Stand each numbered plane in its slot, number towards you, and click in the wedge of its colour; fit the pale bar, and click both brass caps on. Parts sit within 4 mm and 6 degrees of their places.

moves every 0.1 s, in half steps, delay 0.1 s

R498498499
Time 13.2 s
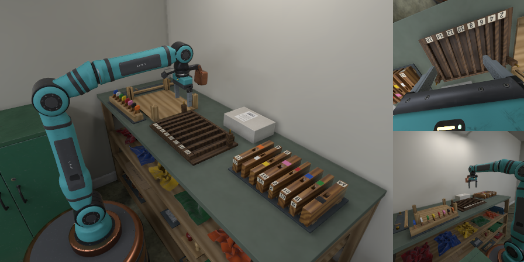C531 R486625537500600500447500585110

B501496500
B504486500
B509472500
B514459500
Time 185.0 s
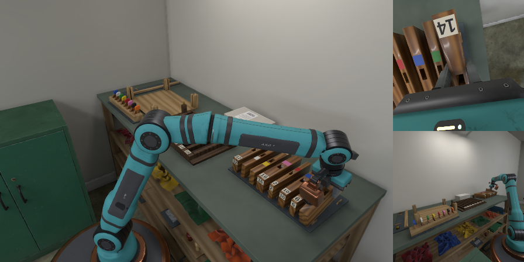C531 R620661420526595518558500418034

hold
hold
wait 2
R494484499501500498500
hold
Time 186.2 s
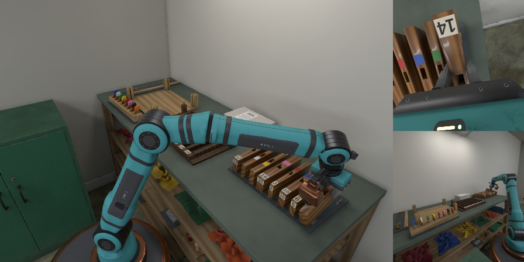C531 R619661420527594519558500418034

hold
R494484499501500498500
hold
hold
hold
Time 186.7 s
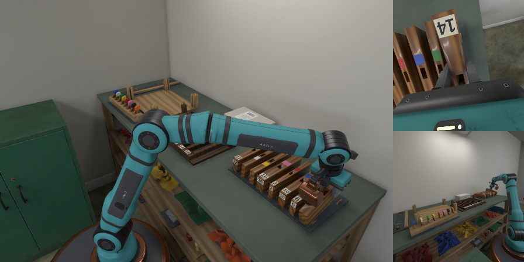C531 R619661420527594519558500418034

hold
hold
hold
hold
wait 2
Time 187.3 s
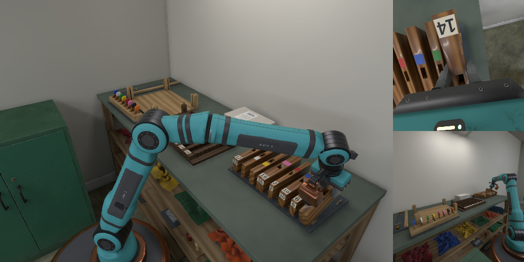C531 R619661420528594520558500418034

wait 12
R497490501
hold
hold
hold
hold
hold
hold
hold
hold
hold
hold
hold
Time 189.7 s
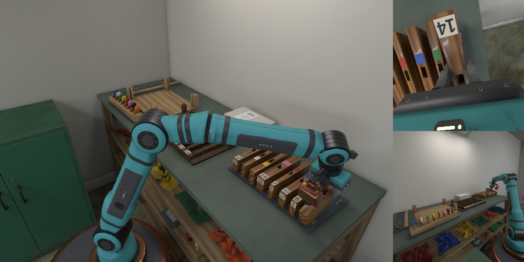C531 R619660420528594520558500418034

hold
hold
hold
hold
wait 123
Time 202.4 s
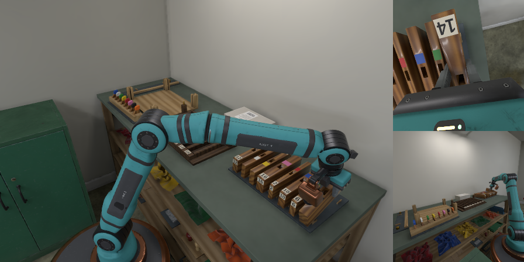C531 R619660420528594519558500418034

hold
hold
hold
hold
